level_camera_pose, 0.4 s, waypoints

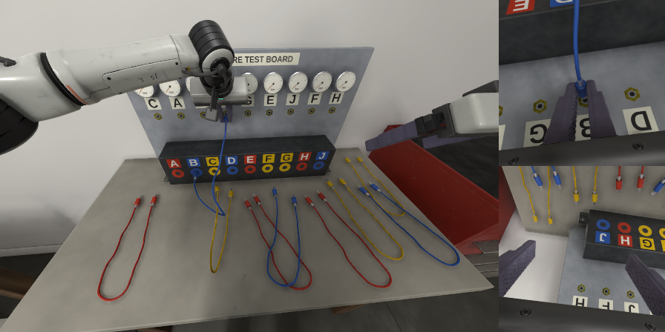R 342 213 312, -4 77 64, -100 0 -7, 128. L -76 242 500, -5 77 64, -100 0 -8, 14. Base. Head -4 42. Camera 486, 0 67 74, 100 0 0
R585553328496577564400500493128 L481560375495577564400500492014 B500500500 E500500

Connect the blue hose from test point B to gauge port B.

L481561376495577564400500492000
